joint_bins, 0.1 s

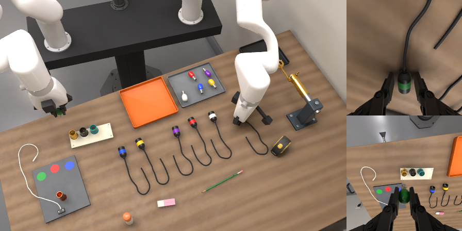R joints -64 34 84 95 -32 81 -158, 589 -315 202, 1 4 -100, -2 100 4, 21. L joints -19 44 27 78 -20 63 47, 701 335 27, -1 -1 -100, 60 -80 0, 42. Camera 1182 -100 1195, -42 14 -90, 27 96 2

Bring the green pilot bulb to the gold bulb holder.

128 128 128 128 128 128 128 43 128 127 128 127 128 129 128 120
